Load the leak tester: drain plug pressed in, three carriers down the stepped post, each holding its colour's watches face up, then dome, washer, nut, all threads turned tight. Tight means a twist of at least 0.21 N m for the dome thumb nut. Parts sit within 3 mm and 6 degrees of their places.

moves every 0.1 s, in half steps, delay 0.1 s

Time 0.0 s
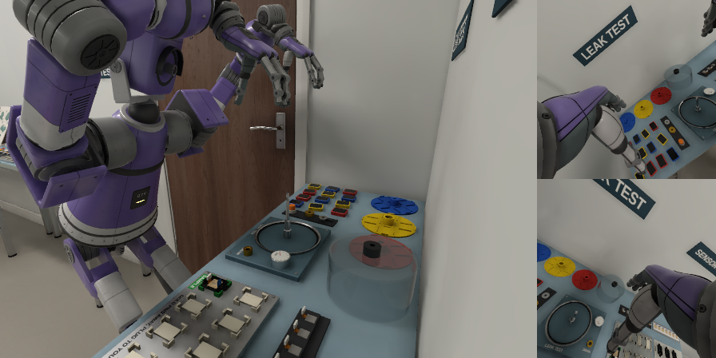C519 R494508401500600500583500445096t515488623i521606624m504606625r487607622e436482352 L520501476500600500417500555096t515512623i521394624m504394625r487393622e462496537

hold
R500494500e506502499 L500494500e512504502
R499480502e513498500 L499480502e529504502
R499468502e513490503 L499470502e532496502
R500470500e509486502 L500470500e527490501
R501480498e508492499 L501480498e524494499
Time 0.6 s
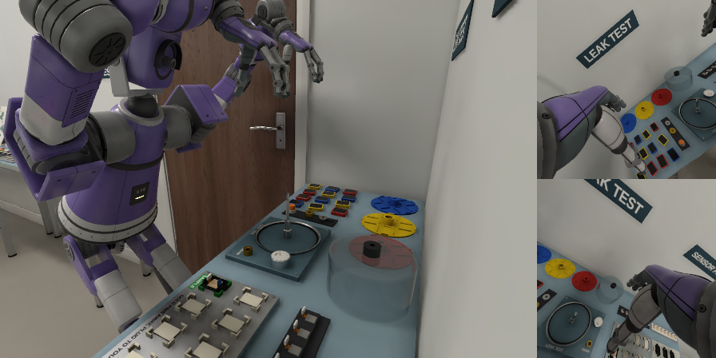C519 R494502401500600500583500445096t515488623i521606624m504606625r487607622e439480353 L520495477500600500417500555096t515512623i521394624m504394625r487393622e468495537

R501494498e508502499 Le517502498
Re503504500
hold
hold
R500500500
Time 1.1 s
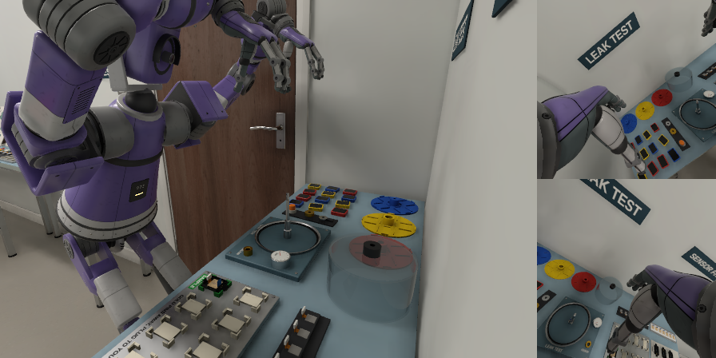C519 R494501401500600500583500445096t515488623i521606624m504606625r487607622e440480352 L520494477500600500417500555096t515512623i521394624m504394625r487393622e470495537

hold
Ri501500500r500494501
Ri502500500m501500500r500467498
Rm502500500r502439474
Rm502500500r502446453
Ri501500500r504473451
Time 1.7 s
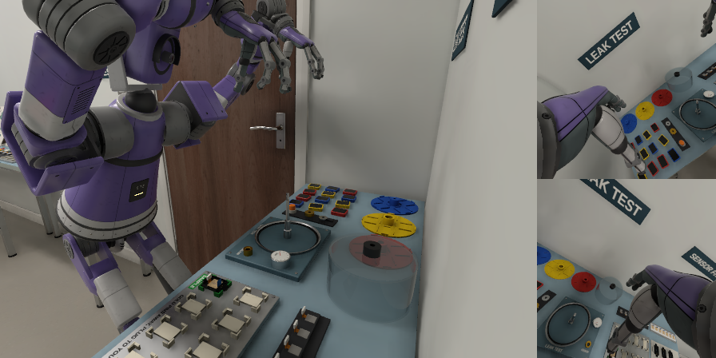C519 R494501401500600500583500445096t515488623i523606624m506606625r489546596e440480352 L520494477500600500417500555096t515512623i521394624m504394625r487393622e470495537

Rr501494474
hold
Rr500500496
hold
R499502504504500501500
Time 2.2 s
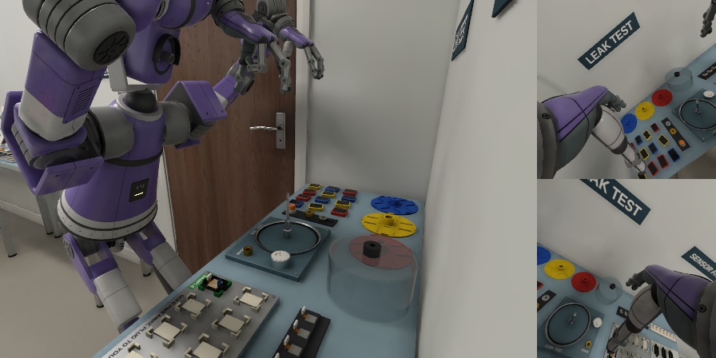C519 R494501401500600500583500445096t515488623i524605624m506606625r490540567e440480352 L520494477500600500417500555096t515512623i521394624m504394625r487393622e470495537

R498508512512498502500
R499514520517496504500e500508490
R499516527525494504500e498510486
R494518536535494507500e499518482
R489518545544496509500e500524477
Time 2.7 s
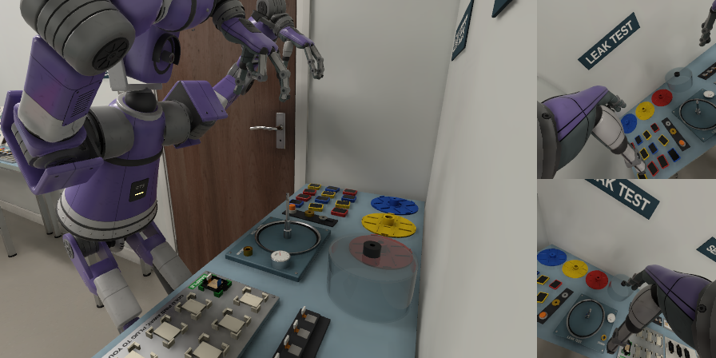C519 R493505408496598520585514450096t515488623i524605624m506606625r490540567e440483350 L520494477500600500417500555096t515512623i521394624m504394625r487393622e470495537

R483514553552496511500e501530473
R478506559560498517500e500532472
R472496564567500522500e498534470
R466482565576502527500e496540466
R462464564583506533500e496548463
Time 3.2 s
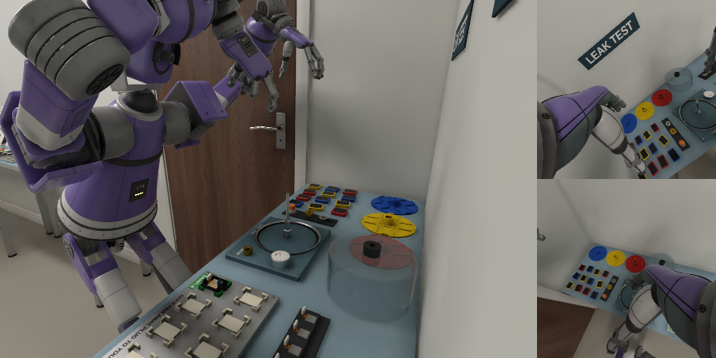C519 R486504427480568570579553471096t515488623i524605624m506606625r490540567e440492342 L520494477500600500417500555096t515512623i521394624m504394625r487393622e470495537

R462444554589510543500e495550465
R465426541591512552500e492552465
R473406522595514561500e489560463
R485392496599516569500e484564462
R502388466600516577500e482566465
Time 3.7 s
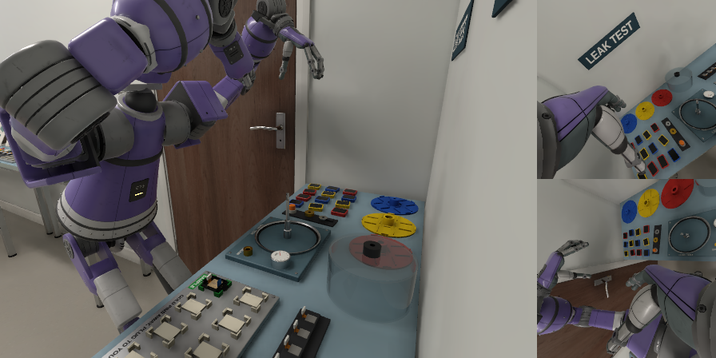C519 R477479436480478596540587528096t515488623i524605624m506606625r490540567e437506332 L520494477500600500417500555096t515512623i521394624m504394625r487393622e470495537

R522392438601516588500e478566467
R541406410600514596500e471568466
R560428387599510597500e470568471
R573456367599508600500e467568474
R577486359596508597500e463562476
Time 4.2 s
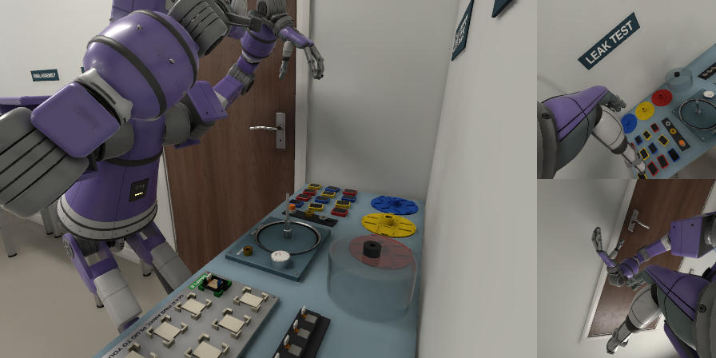C519 R492454408545419538484535593096t515488623i524605624m506606625r490540567e429523324 L520494477500600500417500555096t515512623i521394624m504394625r487393622e470495537

R574514357593508595500
R566542360587510590500
R552568368582510586500
R536588381578512582500e451536484
R521604394573514581500e456532488
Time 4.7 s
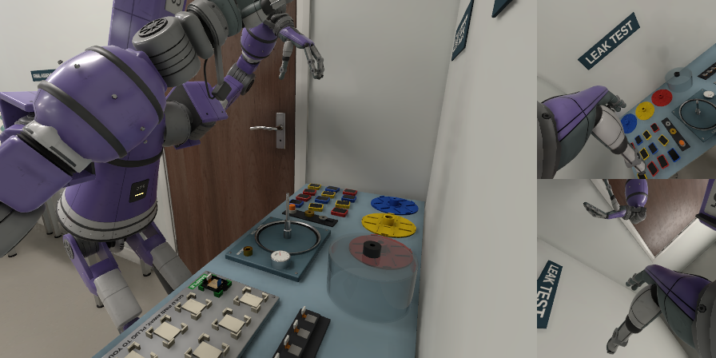C519 R511469369596478483503447585096t515488623i524605624m506606625r490540567e417534318 L520494476500600500417500555096t515512623i521394624m504394625r487393622e470495537

R505618404569516581500e452524487
R484620411563520576500e447516486
R465614418556524568500e442506487
R451610427552526567500e443502488
R437604437547528563500e448498492
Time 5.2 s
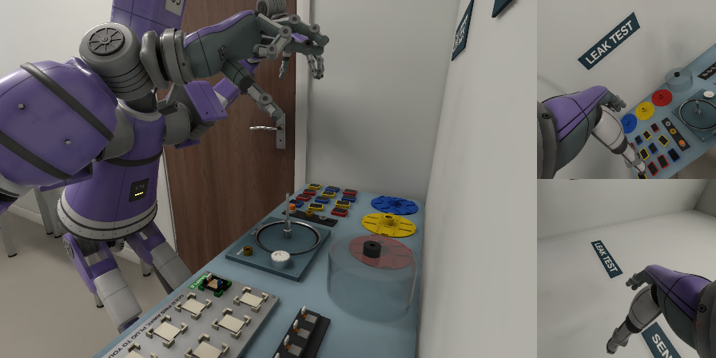C519 R504504345579556476561431539096t515488623i524605624m506606625r490540567e402539314 L520494477500600500417500555096t515512623i521394624m504394625r487393622e470495537

R429598448542528559500e449496493
R423586459536528554500e455496495
R418576468533526552500e457494496
R419564476528526548500e461488497
R421556483525524543500e467494499
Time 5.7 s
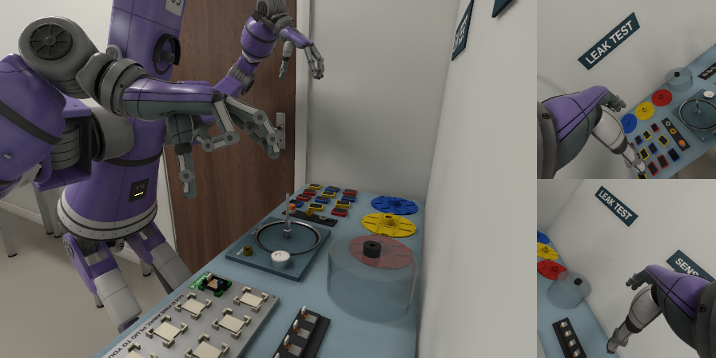C519 R481529335535593488594465499096t515488623i524605624m506606625r490540567e388537313 L520494476500600500417500555096t515512623i521394624m504394625r487393622e470495537

R428544488520520536500
R433536490515518532500
R442526492510516529500
R454520497510512523500e489498501
R466514498508508516500e492504501
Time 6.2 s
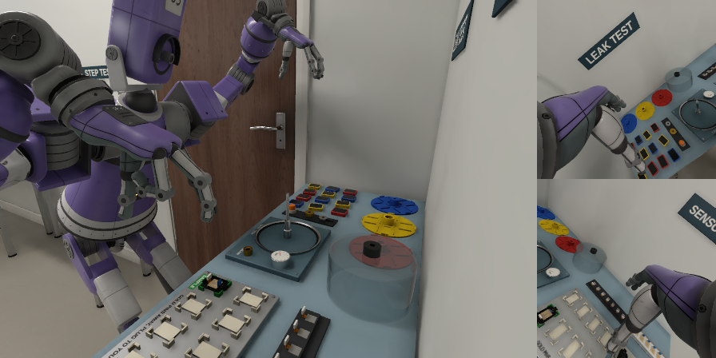C519 R463539333506600498598494480096t515488623i524605624m506606625r490540567e380536313 L520494477500600500417500555096t515512623i521394624m504394625r487393622e470495537

R477510497503506512500
R488504498
R497500500500500503500
R500500500502500501500
hold
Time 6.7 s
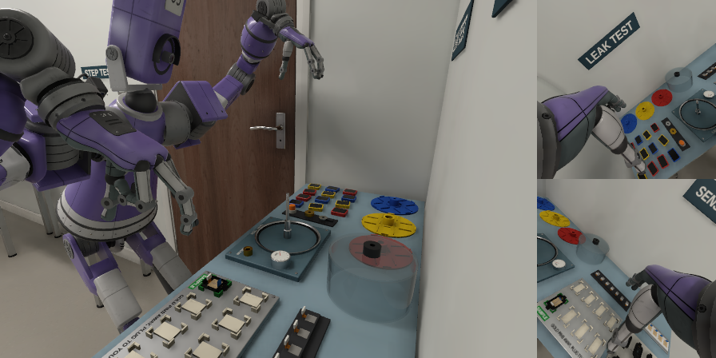C519 R459540332500600500597500477096t515488623i524605624m506606625r490540567e380536313 L520494477500600500417500555096t515512623i521394624m504394625r487393622e470495537

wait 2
Lr500504501
Li501500500m501500500r500524499
Li502500500m502500500r501557481
Li502500500r502558455
Lr503536451
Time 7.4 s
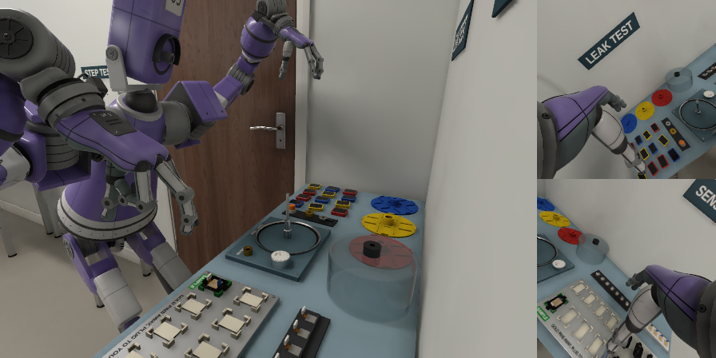C519 R459540332500600500597500477096t515488623i524605624m506606625r490540567e380536313 L520494477500600500417500555096t515512623i523395624m505394625r488439612e470495537

hold
Lr501501489
Lr500500495
Lr500499496 B499499501
B493494505
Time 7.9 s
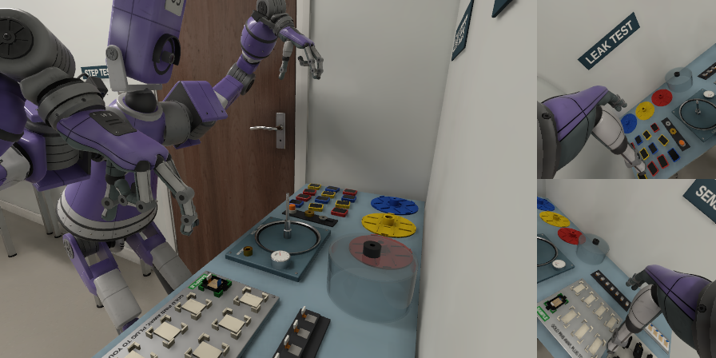C519 R459540332500600500597500477096t515488623i524605624m506606625r490540567e380536313 L520494477500600500417500555096t515512623i523394624m506394625r490460568e470495537

B485486511
B477478517
B472473521
R496500499 B471472522
B474475519
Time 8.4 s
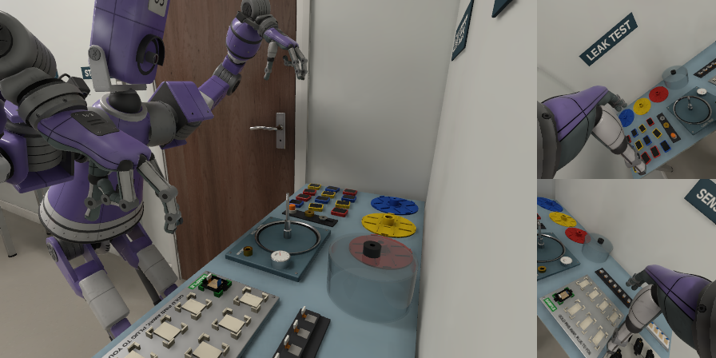C519 R450540333500600500598500482096t515488623i524605624m506606625r490540567e371536309 L503494481500600500414500550096t515512623i523394624m506394625r490460566e447495538

B481482514
B490490507
hold
hold
hold
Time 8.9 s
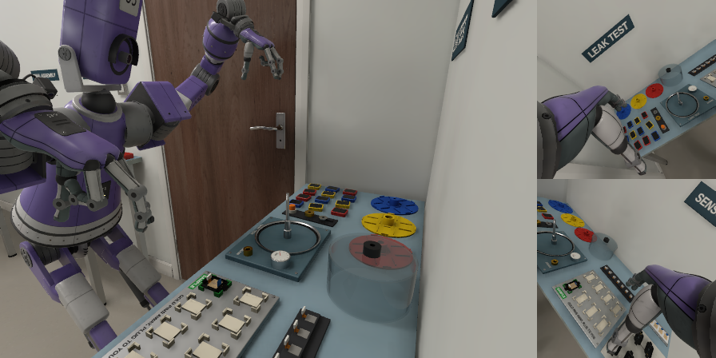C519 R445540333500600500599500486096t515488623i524605624m506606625r490540567e367536307 L492494482500600500412500547096t515512623i523394624m506394625r490460566e437495538

hold
hold
hold
hold
L500510500t500497501i500506501m500503500
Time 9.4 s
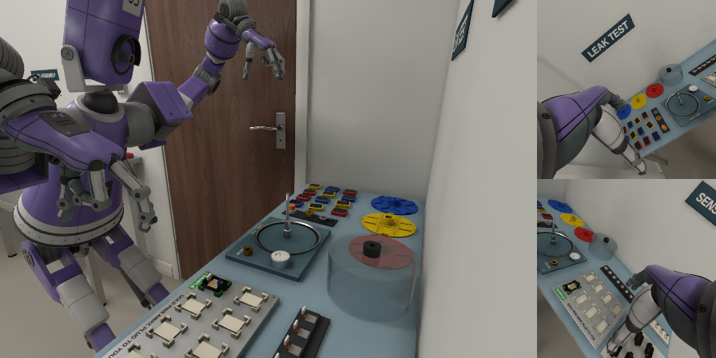C519 R445540333500600500599500486096t515488623i524605624m506606625r490540567e368536307 L493494482500600500412500547096t515512623i523394624m506394625r490460566e438495538

L500524500t500491501i500512501m500509500
L502552501t500488501i500514501m500512500
L502576501500502500500t500488500i501512500m500512500e548594510
L506576492500512500500t500489500i501511500m500512500e542588505
L512566484502520501500t500488500i500511500m500512500e498538509
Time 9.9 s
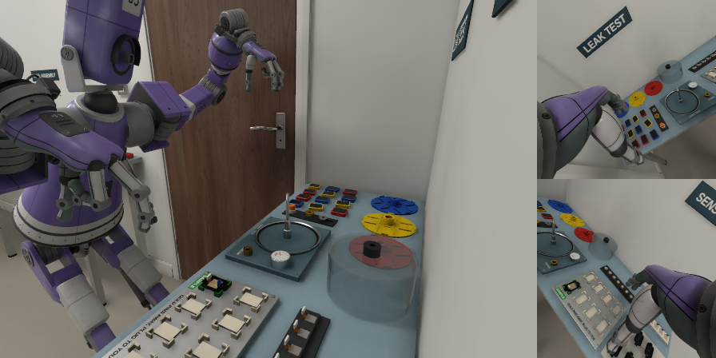C519 R445540333500600500599500486096t515488623i524605624m506606625r490540567e368536307 L493505483500600500412500548076t515500624i523410626m506406625r490460566e444508541

L514564483502524501500t500486500i500511500m500512500e459500516
L521576473500540500500t500488500i500511500m500512500e467498512
L533588462500556500500t500490500i500505500m500510500e500514503
L542596457500564500500t500498500i500504500m500505500
L542596457498566499500t500498500m500503500
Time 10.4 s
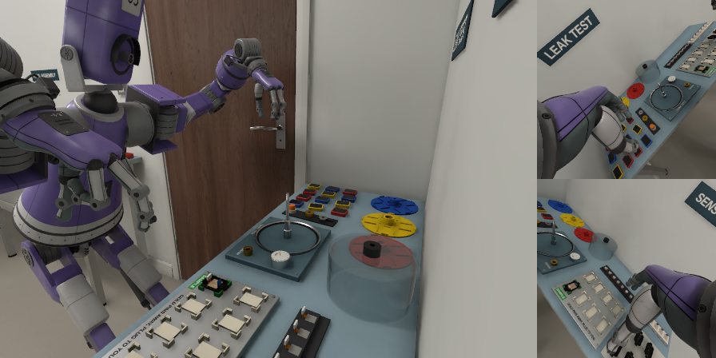C519 R445540333500600500599500486096t515488623i524605624m506606625r490540567e368536307 L499528475500600501438499578039t515481624i524427626m506426625r490460566e443515542

L541596456498566499500t500498499i500503499
L539598457500566500500t501488498i499506499m500506499r500500498
L541598456500566500500t500499500i499500500m500501500r500500499
L538594456500564500500i500498501m501499500r500500501
L532596464500556497500r500500501
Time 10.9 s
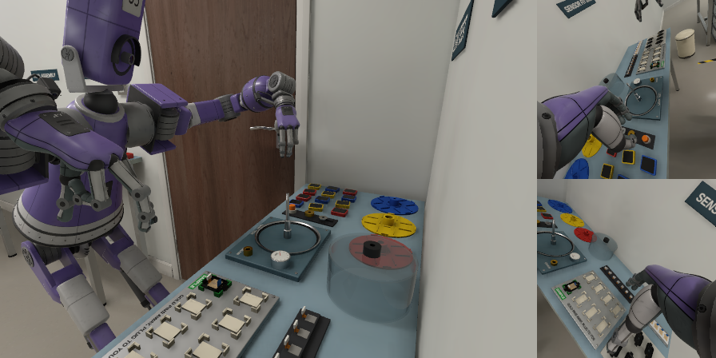C519 R445540333500600500599500486096t515488623i524605624m506606625r490540567e368536307 L511555462499600500496500600030t515475624i523431625m506430625r490460565e462527532

L524594473500540497500
L512594484501524498500
L504584495
L502560501
L502534501500500500500
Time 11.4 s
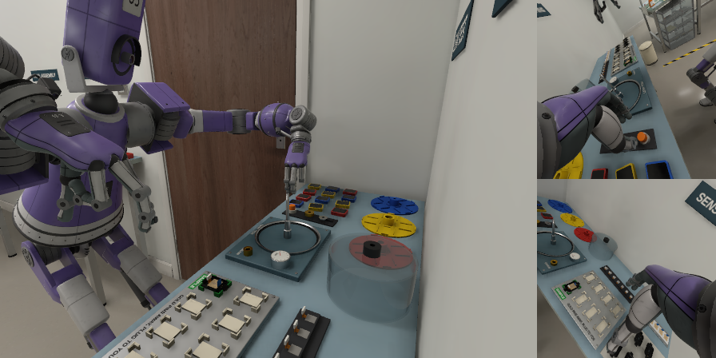C519 R445540333500600500599500486096t515488623i524605624m506606625r490540567e368536307 L515580457500600500522500597035t515479624i524429626m507428625r490460566e468535527

L500516500
hold
hold
hold
hold
L499516502t500495500i500507499m500505500
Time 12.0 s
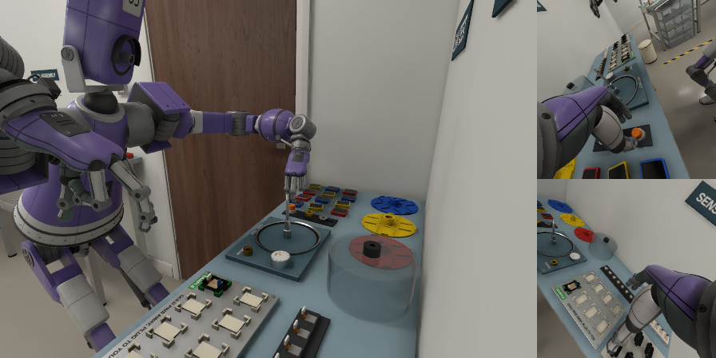C519 R445540333500600500599500486096t515488623i524605624m506606625r490540567e368536307 L515583457500600500522500597035t515479624i524429626m507428625r490460566e468536526

L499534502498500499500e499498502
L499538502t500495500i500506500m500505500
L502530501t500496500i500504500m500505500
L500518500t500496500i500504500m500505500
L500506500t500496500i500505500m500505500
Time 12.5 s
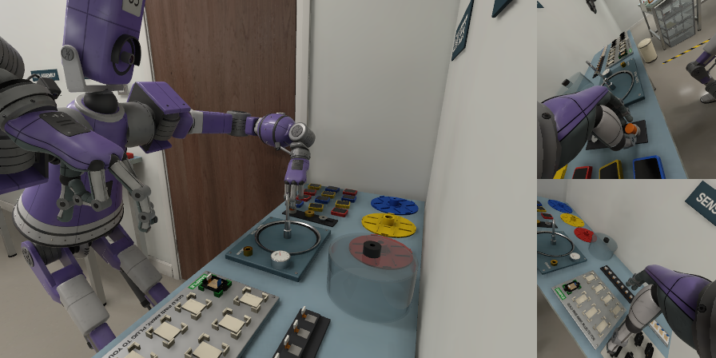C519 R445540333500600500599500486096t515488623i524605624m506606625r490540567e368536307 L515591458500600500522500597021t515472624i524437625m507436625r490460566e468536527

Lt500496500i500505500m500505500
Lt500496500i500505500m500505500
Lt500501500i500500499m500503500
Lt501492498i499503499m499503499r500500499
Lt501484495i499506498m499505497r500500497
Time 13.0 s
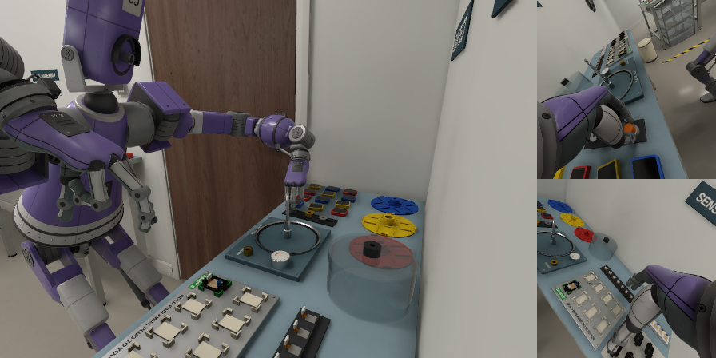C519 R445540333500600500599500486096t515488623i524605624m506606625r490540567e368536307 L515591458500600500522500597015t515471625i524441625m507441626r490460566e467536527

hold
Li499508498m500507497r500500497
L500498500i498508497r500500497
L498490499r500500497
L496476492500496500500r500500497
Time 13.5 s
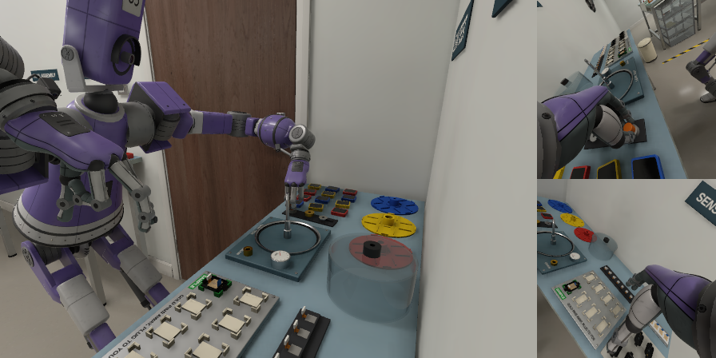C519 R445540333500600500599500486096t515488623i524605624m506606625r490540567e368536307 L515591458500600500522500597012t515468624i524442625m507441625r490460561e467536527

L483450466500484500500
L469426437500470500500t502486496r500499497
L454424410500456500500t502485496
L447436391500448500500t502483495i499509497m499508496
L443462385499444502500t502481494i498510497m499509496r500499499
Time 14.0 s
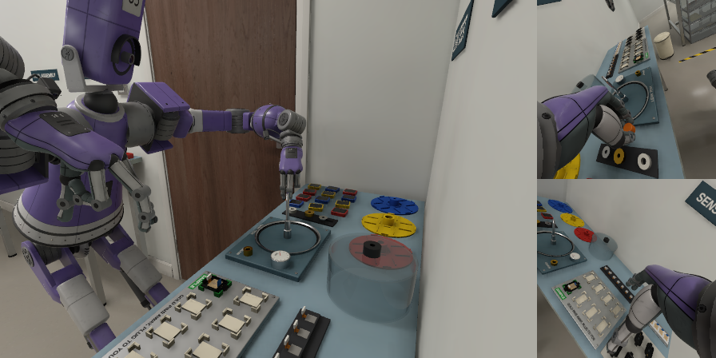C519 R445540333500600500599500486096t515488623i524605624m506606625r490540567e368536307 L507575442501600501496499600012t515468624i524442625m507441625r490459557e469534525

L443486383499442502500t503480493m499510495
L441504381499442502500i498510496r499499499e561534413
L443518383500442500500
L445540387498444499500
L450558393496448499500
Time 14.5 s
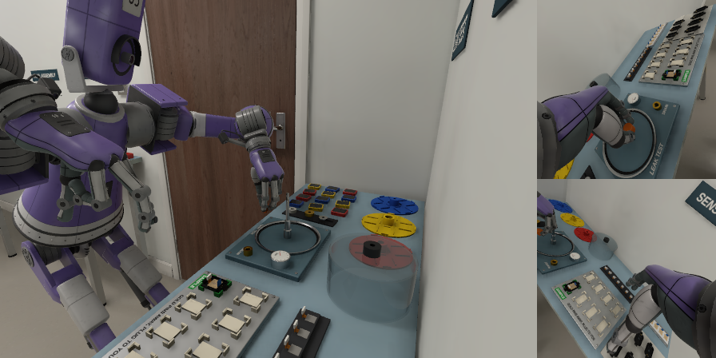C519 R445540333500600500599500486096t515488623i524605624m506606625r490540567e368536307 L491574409500600501446499584011t515467624i524442625m506441625r489457556e485545499

L466550427497462500500
L480534461500478500500
L491518485500490500500
L500506497
hold
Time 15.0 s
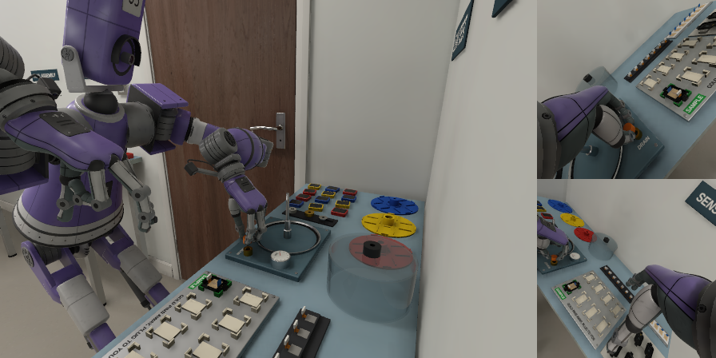C519 R445540333500600500599500486096t515488623i524605624m506606625r490540567e368536307 L485584395500600500427500568011t515467624i524442625m506441625r489457556e487553483

hold
hold
hold
L500504500t502478492i497512496m500511495
L498508499500500503500t503472488i497515494m500514493
L498510499t503471488i497516494
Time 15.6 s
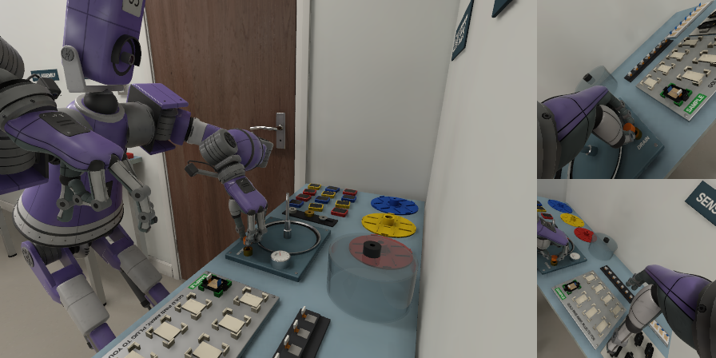C519 R445540333500600500599500486096t515488623i524605624m506606625r490540567e368536307 L485585395499600500427500568010t515467624i524442625m506441625r489457556e487554483

L500512500t504470487i496516493m499515492
L500514500
L500512500
L500514500
L500514500
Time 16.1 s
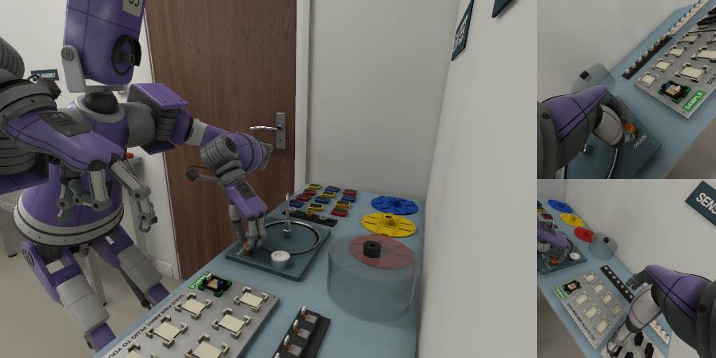C519 R445540333500600500599500486096t515488623i524605624m506606625r490540567e368536307 L485588395499600500427500568010t515467624i523442625m506441625r489457556e486555484

L499516502
L499520502
hold
L499518502
L499512502
L499504502e503492502
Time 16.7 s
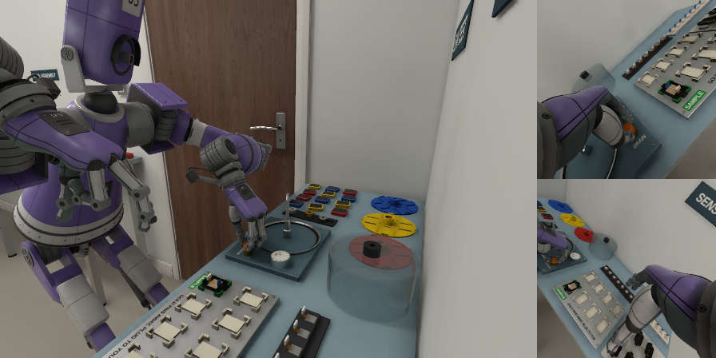C519 R445540333500600500599500486096t515488623i524605624m506606625r490540567e368536307 L485588395500600499427500568010t514468624i522443625m506442624r489457556e486556484

L499498502
L500494500
L500494500
hold
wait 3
Lt502484495i499508497m500508497
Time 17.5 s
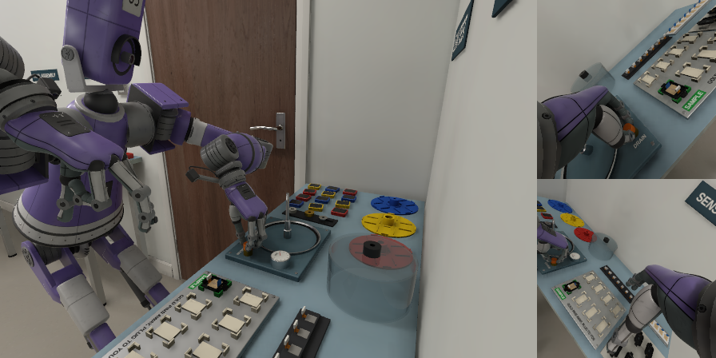C519 R445540333500600500599500486096t515488623i524605624m506606625r490540567e368536307 L485588395499600500427499568012t514469624i523442625m506441625r489457556e486555484

L500498500t500499500i500501500m500501500
Lt500501500i500499500m500499500
L500496500t500501500i500498500m500498500
L500488500t500501499m500498499
L502476501t500502500i499498500m500497500
L513450506499496502500t500507500i500491500m500492500r500501504
L530424514498490503500t500512500i500486500m500487500r501502506
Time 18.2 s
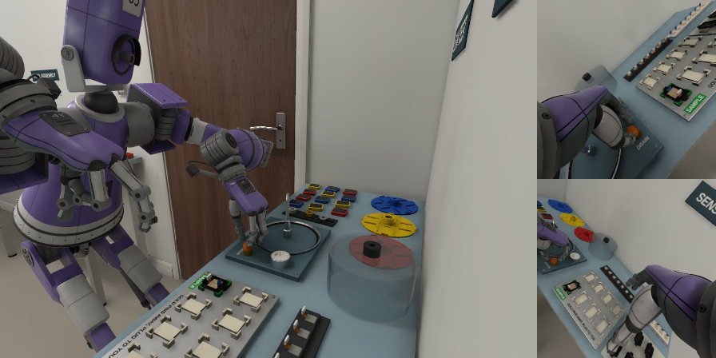C519 R445540333500600500599500486096t515488623i524605624m506606625r490540567e368536307 L486581395499600499426500567021t514473624i522437625m506436625r489458557e487552484

L564412528495480506500t501512500i501485500m500486500r501502507
L597410542491470508500r500501505
L617426550488466508500r500500504e499458546
L622446552487464507500m501499500e495468545
L620472552486462504500
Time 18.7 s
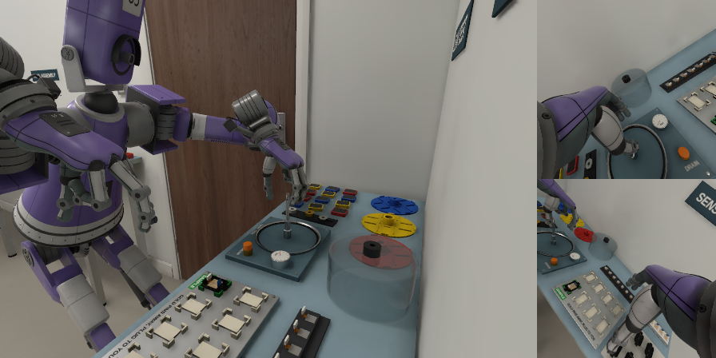C519 R445540333500600500599500486096t515488623i524605624m506606625r490540567e368536307 L511560406493599489411499545047t515484624i523422626m506422625r490460565e488541493

L621492553486462504500
L620502552486464504500
L620504552486462502500
L620514552486462499500
L618528551486462499500e498508499
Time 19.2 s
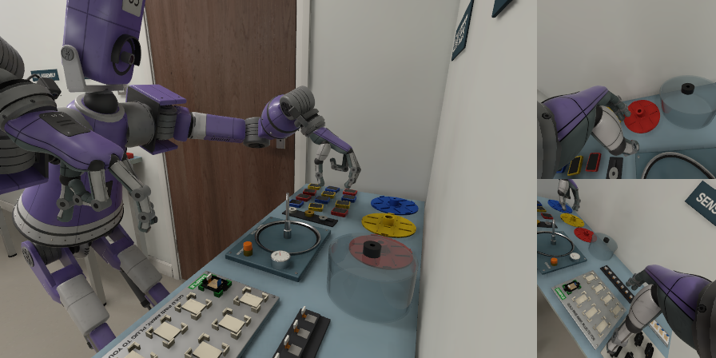C519 R445540333500600500599500486096t515488623i524605624m506606625r490540567e368536307 L545560421496596473401499511048t515485624i523422626m507422625r490459566e486541497

L618556551486462499500e500516490
L619582549484462498500e501524483
L615594548485464496500
L603588544488468496500
L575568532493476497500
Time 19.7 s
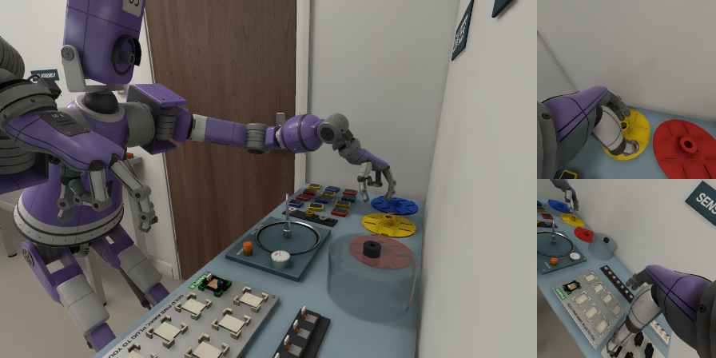C519 R445540333500600500599500486096t515488623i524605624m506606625r490540567e368536307 L577579434507592461403498477048t515485624i523422626m507422625r490459566e487546490

L540538514497486495500
L517518504498492496500
hold
hold
hold
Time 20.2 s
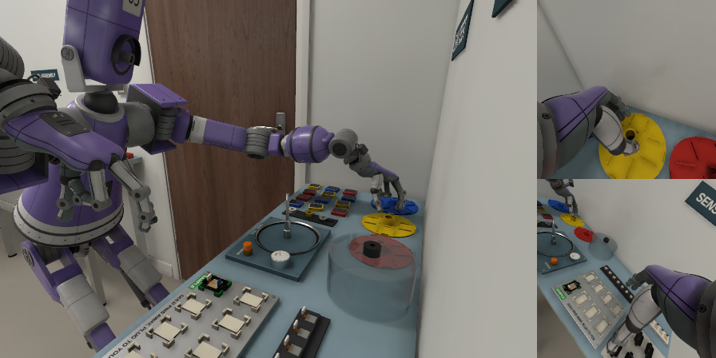C519 R445540333500600500599500486096t515488623i524605624m506606625r490540567e368536307 L582584436512591459404499471048t515485624i523422626m507422625r490459566e488548487

hold
hold
L500516500t500495500i500505500m500505500
L500534500501500498500
L498540499t500495500i500505500m500505500
L498532499t500496500i500505500m500505500
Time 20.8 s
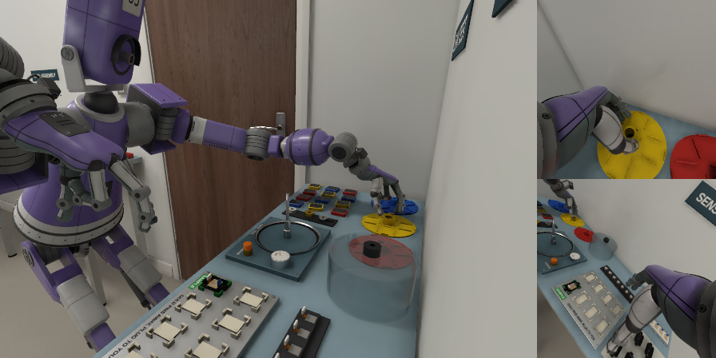C519 R445540333500600500599500486096t515488623i524605624m506606625r490540567e368536307 L582589436513591460404500471039t515481624i523426626m507426625r490459566e487550486

L500518500t500496500i500505500m500505500
Lt500496500i500505500m500505500
Lt500496500i500506500m500505500
L499500502t500496500i500506500m500505500
Lt500496500i500506500m499500500
